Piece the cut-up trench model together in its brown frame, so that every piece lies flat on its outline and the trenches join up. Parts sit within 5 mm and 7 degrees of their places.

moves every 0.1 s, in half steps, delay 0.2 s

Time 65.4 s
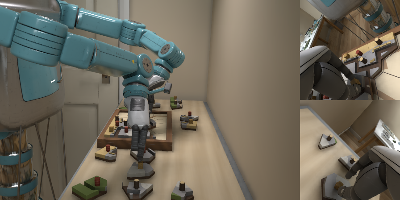C514 R496583428500600500499500400008t515531625i516564625m506543574e446514406 L495579492505599490589500546002t515467624i516443626m507457570e482514563

R500520500t500505500i500495500 L500516500498500500500
R500512500t500505500 L496508498
Rt500501500i500499500 L494504497
Rt500503499i500497499m500500499 L494502497
Rm500500497
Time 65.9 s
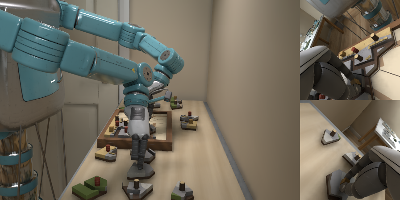C514 R496588428500600500499500400001t515536625i516560626m506543574e446516407 L495583492505599489589501546002t515467624i516443626m507457570e481517563

R500500500t500505499i501494499
R498496500i501495499m500500497
R498480500
R500462498
R502448500
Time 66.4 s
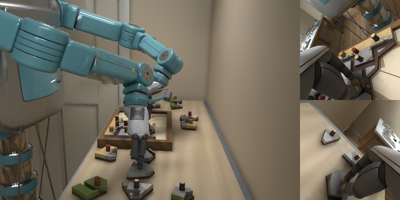C514 R495586428500600500499500400000t515536625i516559626m506544571e446516407 L494583492505599489589501546002t515467624i516443626m507457570e481517563

R502444500
R500456500
R500474500e501480494
R500490500
R500496500
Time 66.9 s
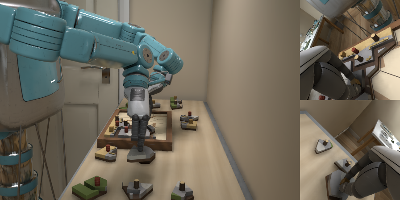C514 R495575428500600500499500400000t515536625i516559626m506544570e446510404 L494583492505599489589501546002t515467624i516443626m507457570e481517563

hold
hold
L500502500t501497499i501503499
R500498502 Lt500499500i500501500
R499490506500494500500 L498502500t500501500i500499500
